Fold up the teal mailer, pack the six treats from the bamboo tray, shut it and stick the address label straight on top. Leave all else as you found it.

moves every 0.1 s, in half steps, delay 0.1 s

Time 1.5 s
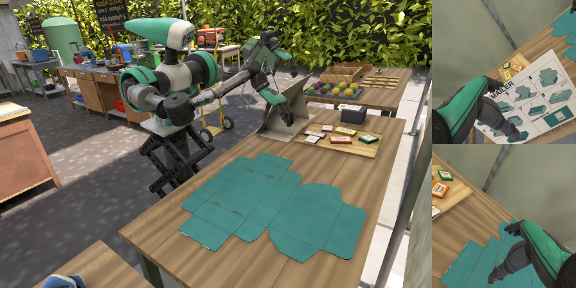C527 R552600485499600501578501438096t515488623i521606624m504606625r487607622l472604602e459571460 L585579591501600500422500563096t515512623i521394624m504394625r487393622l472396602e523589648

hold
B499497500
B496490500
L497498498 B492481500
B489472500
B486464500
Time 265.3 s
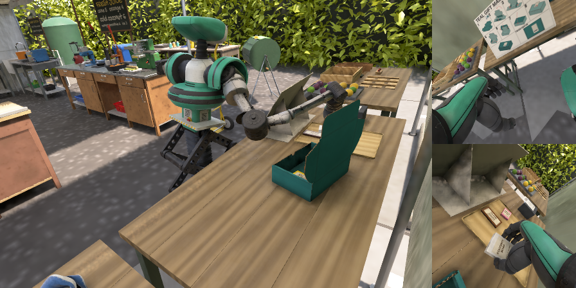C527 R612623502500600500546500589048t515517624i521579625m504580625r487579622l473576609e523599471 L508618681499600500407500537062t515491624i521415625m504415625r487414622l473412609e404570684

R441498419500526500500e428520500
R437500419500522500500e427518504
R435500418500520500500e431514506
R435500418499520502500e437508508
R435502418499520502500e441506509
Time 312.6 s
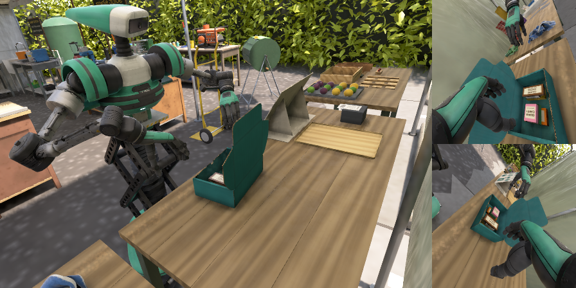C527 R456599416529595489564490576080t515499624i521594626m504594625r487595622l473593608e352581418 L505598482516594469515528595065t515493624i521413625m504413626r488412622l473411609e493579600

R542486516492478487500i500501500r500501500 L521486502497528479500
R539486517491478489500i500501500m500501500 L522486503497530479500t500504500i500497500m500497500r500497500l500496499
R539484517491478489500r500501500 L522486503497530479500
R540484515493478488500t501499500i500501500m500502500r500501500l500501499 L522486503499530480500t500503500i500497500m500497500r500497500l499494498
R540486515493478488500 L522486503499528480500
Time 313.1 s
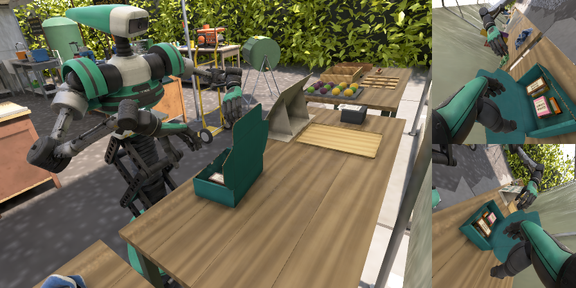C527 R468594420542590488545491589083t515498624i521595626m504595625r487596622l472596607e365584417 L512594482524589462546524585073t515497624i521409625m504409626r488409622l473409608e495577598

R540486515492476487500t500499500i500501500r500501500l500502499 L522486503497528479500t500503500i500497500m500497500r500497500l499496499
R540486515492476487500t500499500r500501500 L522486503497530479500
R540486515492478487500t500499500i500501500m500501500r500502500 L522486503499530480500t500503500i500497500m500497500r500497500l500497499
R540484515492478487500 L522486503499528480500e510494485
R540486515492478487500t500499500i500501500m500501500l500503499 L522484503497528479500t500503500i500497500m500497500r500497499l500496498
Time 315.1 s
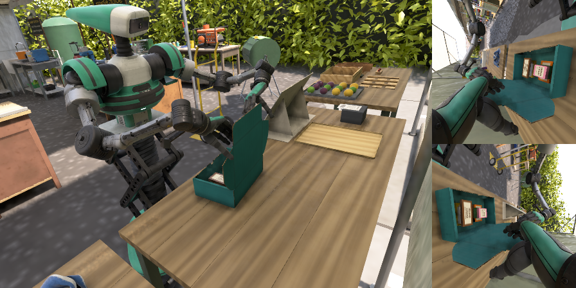C527 R501595423564577500501500600088t515495624i521598626m504598625r487599622l473599605e397579422 L535594476529577443590500545089t515505624i521401625m504402626r488401622l472401605e501578579

R497540505498514499500 L494542501499486497500
R499520509500526500500 L492522497500474500500
R497506512500534500500t501501500i500499500m500499500r500499500 L487508498500466500500t501497501i500501501r500505500l500502501e491498538
R490502515501538498500t501502500l499499501e452520492 L482502502500464500500t501490502i499505501m500502500r500506500l500504502
R486502517501538498500i500499500r500496500l499498501e454518493 L478502504499464502500t502476502i499511501m500506500
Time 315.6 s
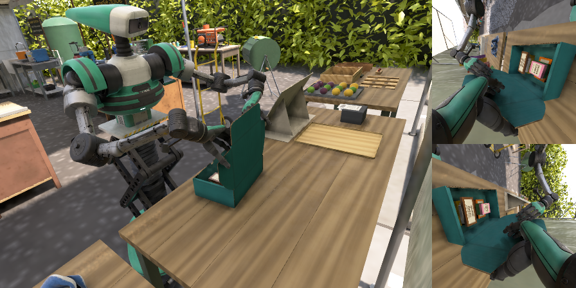C527 R499602424563577486522501598089t513494624i521597626m504598625r488599622l473599605e391586424 L533601476541576450578499562089t513506624i521402626m504402626r488402622l473402605e498581585

R486502517500536500500t502518502i499493501m500496500r500494500l500495502 L479502503499462502500t503461500i499518501m500510500
R492502516500534500500t504535501i499484502m501491500 L480502501499466502500t504458496i500519501m500510500
R495500514501532498500t505546496i499478501m501488500 L482502498499470502500t504469495i500513500
R498500513501528498500 L484502494500472500500t504468485i500526492m500524496r500506500l500506502
R498502513500524500500t504530488i500479494m500482497r499495500l498499501 L484500494500474500500t500518500i501498498m500509500r499511500l500514502
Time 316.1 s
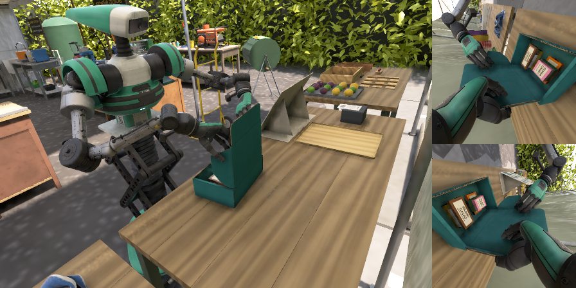C527 R496602428555576467551500586040t515528624i520578627m504587625r488594621l474592608e381590423 L528601478554576464556500583030t515465624i520427627m504415626r488407622l473405607e497580592

R498500513500524500500t503518492i500487496m500486498l498500500 L486498495499476502500t500527502i501492500m500504500r499514500l500517501
R498498513500522500500t501496500i500502499m500497500r500495500l499498501 L488498497500478500500t500539502i500481502m500490501r500506500l498505500
R499498512500520500500t498478506i501511502m500503502r500489500l499493501 L491498496500480500500t501518499i500496500m500499500r501506500l499505500
R501498510500520500500t498468506i501518502m500509502r500495500l499498500 L492498494500480500500t501513499i500495500m500496500r500498500l499500500
R502500508500518500500t499481503i501506501m500500501r500491500l499492500 L493500496500484500500t501494501i500505500m500502500r500504500l500503500
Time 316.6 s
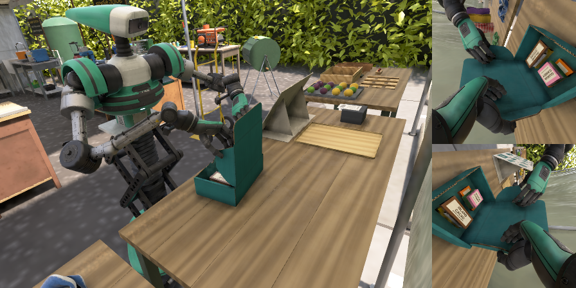C527 R496602430547577456567500574033t515528623i521573625m504577625r487583621l473586610e380592424 L526601477560576476537500593060t515496623i521421625m504421625r488421622l473421609e496583591

R500500507500510500500t501485500i500504500m500502500r500498500l498498500 L492500497500488500500t502474499i500512498m500505499r500506500l500503500
R498500506t501496500i500498500m500498500r500496500l499493500 L493500500500496500500t503457494i499520496m500510498
R497500505500496500500t501501500l500497500 L494500501500504500500t503458490i499518496m500510498
R495500504500492500500t501518498i500493499m500496499r500493500l500493500 L494498501500508500500t502476493i500510498m500508499r500502500l500501500
R496500502500490500500t502534493i499486497m500492498 L494498501500510500500t498520504i501486503m500496502r500499500l500499500
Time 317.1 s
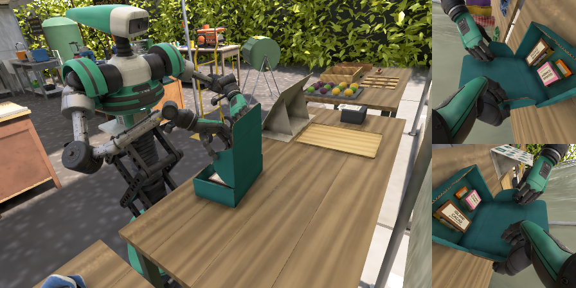C527 R495602432546577455570500571048t515513625i521576625m504577625r487577622l472579609e380593425 L524601477561576479533500594005t517457618i520442622m504432623r488427622l473424609e495584590

R496500502500490500500t503531492i499487497r500496500l500496500 L494498501500510500500t497527507i501485504m500497502r500501500l500502500
R497498505500490500500t503531489i500486497m500492498 L494500501500510500500t498526505
R497498505500490500500t501513495i500495499m500497499 L496500502500510500500t500501501i500499501m500500501r500506500l500506500
R497498505500490500500t501508497i500497499 L496500502500510500500t502483498i500506499m500502500r500506500l500505500
R497498505500490500500t501505498i500498499 L496500502500510500500t503470494i500511498m500504499
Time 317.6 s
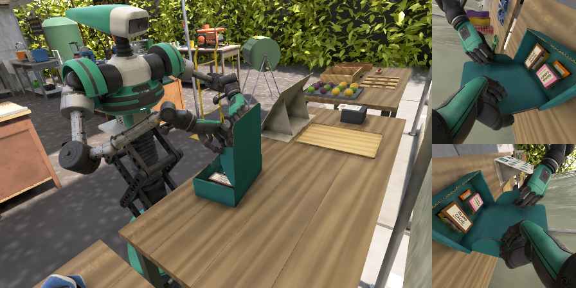C527 R494602433550576459564500577005t517545617i521561622m504568623r487573622l472575609e379592424 L523601477559576473541500591040t514483625i521428626m504429626r488430622l473429609e496583591

R497500505500490500500t501508496i500496499m500499500 L494500501500510500500t504462487i499516495m500508497
R499500504500492500500t502518492i500487497m500489499r500498500l500498500 L495498497500508500500t503472488
R504500508500494500500i500486496m500488498r500493500l500492500 L493498493500506500500t502478489i500510497m500505498
R504500508t502517492i499485495m500490498r500489500l500489500 L494498491500504500500i500510497m500503499
R501500506502498501500t501517492i499482494m500494499r500489500l500489500 Lt501481491i500516495m501507499r500505500l499505500
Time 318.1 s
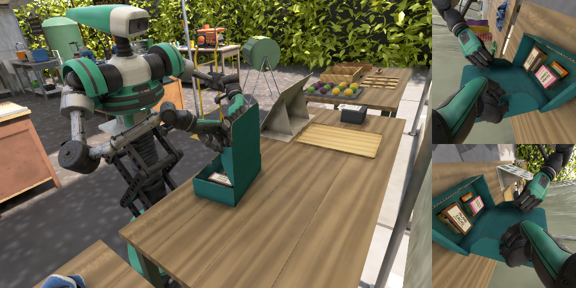C527 R495602434553576462558500582000t518548618i521560623m504558622r487568622l472570609e379592424 L522602476557576469548500588000t518454618i521440623m504437622r488433622l473431609e496582592

R501500503t500512495i500485496m500498501r500492500l500493500 Lr500506500l499507500
Rt499508497i500488497m500500501l500496500 Lt500484493r500506500l500506500
Rt498503499i500492497m500502501 Lt499488496i499513496m500501501r500505500l500505500
R498502499t499502499i500496498m500501500 L500500500500502500500t499494497i499506498r500501500l500501500
R494502494500498500500t500501500i500501500m500499500r500501500l500501500 L501500506t500499499i500500499m500499500r500497500l500497500
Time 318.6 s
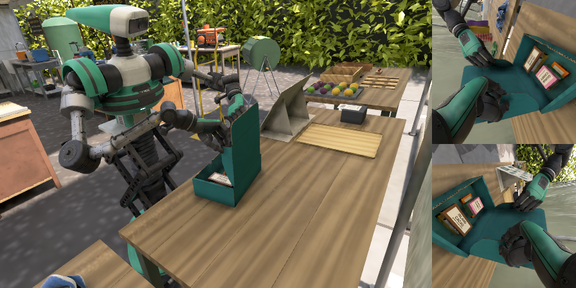C527 R495602435553577463557500582000t517545620i521559624m504558623r487558622l472560609e380592424 L521601476557576469548500587000t518454620i521440624m505443623r488441622l472439609e496582592

R492502490500496500500m500499499r500502500l500502500 L503500509500504500500t500499499i501500500
R492502490t500500499i500501500m500501499r500503500l500503500 L502500511t500500499i501499500m500499499r500497500l500497500
R492502490499498502500t500501499m500501500r500502500l500502500 L504500512500502500500t500499499i500501500
R490500491500496500500t500500499i500501500m500501500r500502500l500502500 L504500512500504500500t500500499i500499500m500499500r500498500l500498500
R490500491500496500500t500495500i500505500m500505500r500506500l500506500 L504500512t500503500i500495500m500495501r500494500l500494500
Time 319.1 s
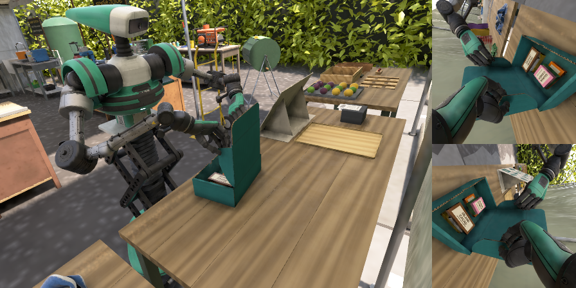C527 R492602432554577465555500584001t517544620i521561624m504558623r487561622l473563609e377591423 L522601479556576467551500586001t518456620i521439624m505442622r488436622l472434609e495580595

R490500491t499481504i500512501m500512502r500510500l500513500 L503500514500502500500t498519503i500488501m500487502r500489500l500490500
R489498488500498500500t499484504i500506501m500507502r500507500l500507500 L504500515500502500500t498516504i500494501m500492502r500495500l500496500
R487498487t499479503i500508500m500510502r500508500l500507500 L508500517500502500500t498523503i500491501m500489502r500494500l500494500
R486500486t499487502i500503500m500504501r500503500l500502500 L508500520t498513502i500496500m499495501r500499500l500498500
R484500484t499490501i500508500m500509501r500508500l500507500 L507500522t499510501i500491500m499490501r500493500l500493500
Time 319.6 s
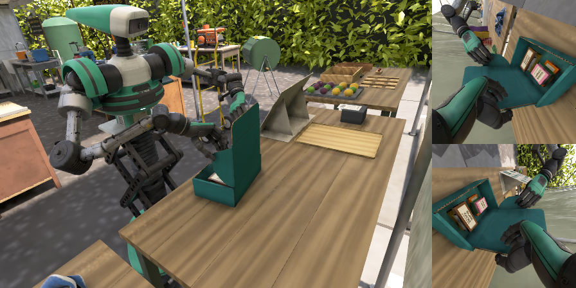C527 R489602429555576466553500585039t516519624i521573625m504571625r487573622l473575610e373590422 L524601484555576466553500585039t515481624i521426625m504427625r488426622l473424609e495577600

R476498486t499499500i500504500m500504500r500503500l500503500 L500498529t500502500i500496500m500495500r500497500l500497500
R461498493t500496500i500508500m500508500r500508500l500507500 L489500538t500504500i500493500m500492500r500493500l500494500
R441498506500498500500t500498500i500504500m500504500r500504500l500503500 L468500551m500496500
R420500518t500495500i500505500m500506500r500506500l500506500 L448498564t500505500i500495500m500496500r500495500l500496500
R436492520504508501500 L459478561t500504500i500497500m500497500r500496500l500496500
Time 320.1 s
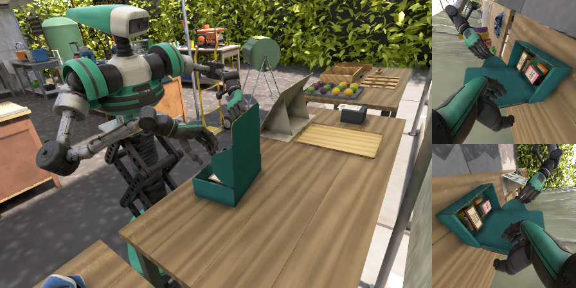C527 R478602428555576466553500585052t515514624i521581625m504580625r487581622l473582610e364589421 L520601494555576466553500585053t515486624i521418625m504419625r488419622l473417609e492569610

R482478509510520499500t500497500 L502442547t500504500
R519470501517530500500t500499500i501500500l500499500 L540420534502500504500t500504500i500498500m500497500r500497500l500496500
R532466495519532501500i500499500 L556414528502498508500l500498500
R531466497517532500500 L549430516500496514500i500498500r500498500l500498500
R527464499516532498500 L533460501500492524500
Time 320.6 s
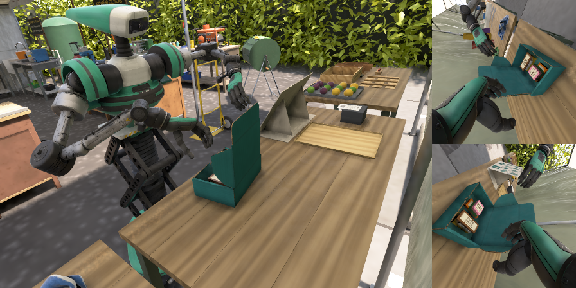C527 R477595429547581465570490571057t515511624i521582625m504583625r487583622l473585610e360589421 L524584505553578467552501585062t515492624i521415625m504415625r487414622l473412609e487545620

R526464498517532500500m500499500r500499500 L522484488500488532500t500501500m500499500r500498500
R527464496518532498500 L522496481501486534500
R528466495517532497500 L523500480504488534500t500502500i500499500m500498500l500499500
R528466495516532498500 L521500480504488534500t500501500
R527466496517532500500t500501500 L520498482502488533500t500501500i500498500r500499500
